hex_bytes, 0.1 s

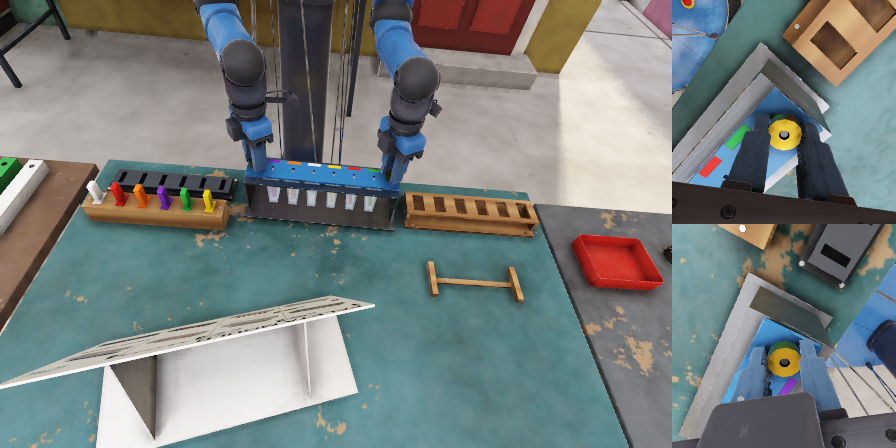R -133 563 615, 0 100 0, -58 0 81, 28. L 169 560 597, 0 100 0, 48 0 -88, 26. Base. Camera 692, 6 78 62, 100 -8 0

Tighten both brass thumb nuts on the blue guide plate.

800800800803800A8ADC68008008007F97F9868DC1800800800
